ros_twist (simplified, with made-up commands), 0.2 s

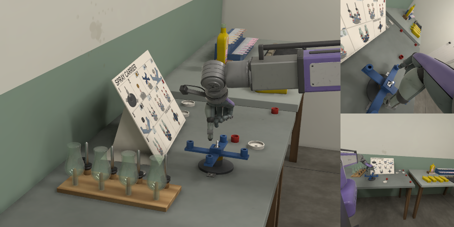R 582 -268 124, -1 -1 -100, -31 -95 1, 53, tips 15 -2 122, 15 96 121, 6 37 87, -9 31 78, -18 32 70. Base. Camera 802 1278 720, -5 -94 -33, -100 5 2

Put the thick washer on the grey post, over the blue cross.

twist: {linear: {x: 0.077, y: 0.014, z: 0.013}, angular: {x: 0.01, y: -0.01, z: 0.64}}
gripper: {position: 0.041}
thumb: {thumb_x: 0.000, thumb_y: 0.028, thumb_z: -0.032}
index: {index_x: 0.002, index_y: -0.033, index_z: -0.032}
middle: {middle_x: 0.000, middle_y: 0.000, middle_z: 0.000}
ring: {ring_x: 0.000, ring_y: 0.000, ring_z: 0.000}
little: {little_x: 0.000, little_y: 0.000, little_z: 0.000}
cmd_vel: {linear: {x: 0.000, y: 0.000}, angular: {z: 0.00}}
